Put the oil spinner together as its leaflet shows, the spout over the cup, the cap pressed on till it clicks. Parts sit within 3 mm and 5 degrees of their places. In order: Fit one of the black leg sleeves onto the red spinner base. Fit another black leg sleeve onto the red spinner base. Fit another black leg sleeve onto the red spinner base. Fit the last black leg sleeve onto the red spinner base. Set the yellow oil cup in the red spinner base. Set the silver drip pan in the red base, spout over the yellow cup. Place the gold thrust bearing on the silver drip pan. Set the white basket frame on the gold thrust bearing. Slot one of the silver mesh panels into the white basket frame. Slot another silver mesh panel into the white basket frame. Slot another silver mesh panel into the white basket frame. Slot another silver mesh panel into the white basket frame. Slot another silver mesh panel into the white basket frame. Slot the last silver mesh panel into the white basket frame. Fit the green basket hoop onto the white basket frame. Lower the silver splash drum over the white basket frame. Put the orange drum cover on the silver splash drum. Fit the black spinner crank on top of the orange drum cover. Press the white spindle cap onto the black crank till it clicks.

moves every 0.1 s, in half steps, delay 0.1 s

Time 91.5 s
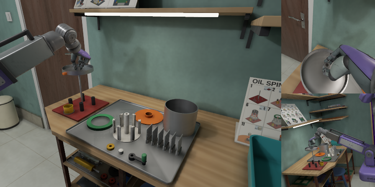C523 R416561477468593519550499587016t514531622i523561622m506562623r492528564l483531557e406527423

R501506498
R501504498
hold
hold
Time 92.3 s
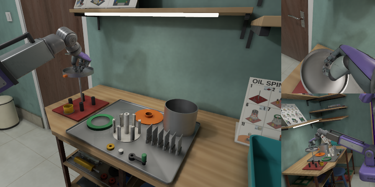C523 R416567477468593519550499587016t514531622i523561622m506562623r492528564l483531557e406530423

R501558496500502500500
R501566496
R501570498
R499568497
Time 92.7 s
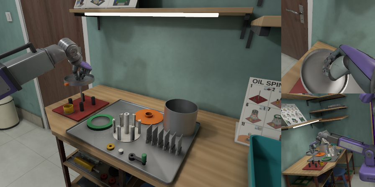C523 R416579477468593519550499586016t514531622i523561622m506562623r492528564l483531557e405541422

R499566497500502500500
R499568497
R499566497498502499500
R501560496
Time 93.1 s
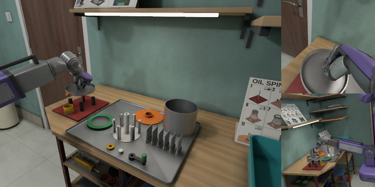C523 R416593476468593519551499586016t514531622i523561622m506562623r492528564l483531557e405553422

R501552496501502498500
R501536496
R499520497
hold
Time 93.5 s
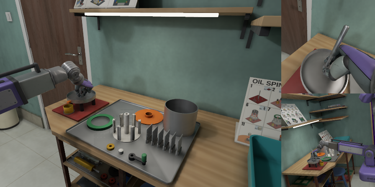C523 R416601476469593520552499586016t514531621i523561622m506562623r492528564l483531557e404560421

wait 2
R501498498t502511497i500495499m500494498r500500499
Rt500501500i500501500m500501500r500501500l499500500
Rt500499500r499500500l500500499
Rr500499500l501500500
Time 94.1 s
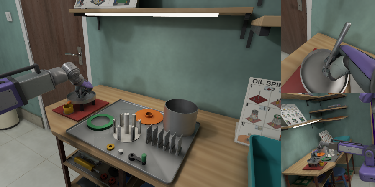C523 R416602476469593520552499586019t514530622i523563623m506564623r492529564l482531556e404560421

Rt500499500i500501500m500501500r500499500l501500500
hold
R500496500t500496500i500505500m500505500r500501500l500500501
R500492500t500495500i500506500m500506500r500500503l500500506
R499480497t501497500r499502507l500499507
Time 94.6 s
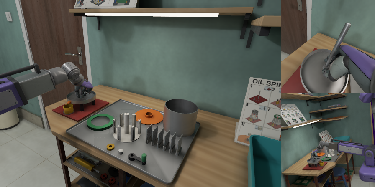C523 R416601476469593520552499585029t514525622i523569623m506570623r492528567l483531559e404560422

R499472497r499501507l500501507
R499470497l500501504
R501474498i500501500r500501503
R501482498r500501503l500500502
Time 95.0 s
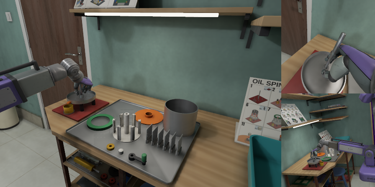C523 R416596476469593520552499585031t515525622i523570623m506571623r492530574l482531565e404556422

R501492498r500501503l500501502
Rr500501503l500501506
hold
hold
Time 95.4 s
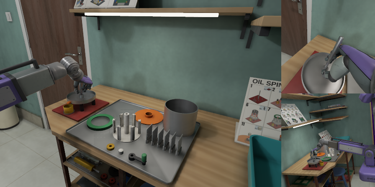C523 R416595476469593520552499586031t515525622i523571623m506571623r492531578l482532570e404555422

hold
hold
R501500498
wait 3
Rt500499500i500502500m500499500
R501498498t500492502i499510501m499492496
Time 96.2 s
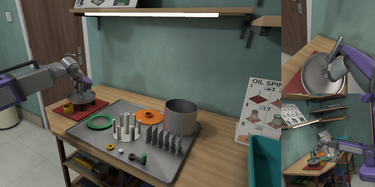C523 R416596476469593520552499585032t515524622i523572623m506570623r492531578l482532570e404555422

Rt500480502i496521499m499481487
Rt500472500i496527496m500472475
Rt501475498i495522495m501477472
Rt500484498i495512497m501489483
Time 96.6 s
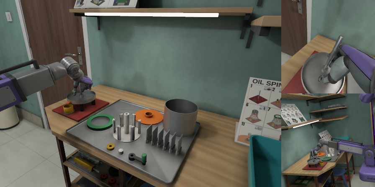C523 R416596476469593520552499585061t515494623i518601619m506540595r492531578l482532570e404555422

Rm501495492
Rm500497494
hold
R501494496t500503500i500497501
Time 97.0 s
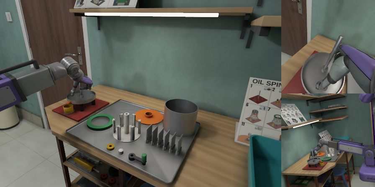C523 R416596476469593520552499586065t515490622i515603619m506536588r492531578l482532570e404555422

R505488493t500507500i500494502
R515480482499504502500t500510500i500491503
R529474466499508502500t500511500i500490503
R545476444500514500500t500511500i500490502
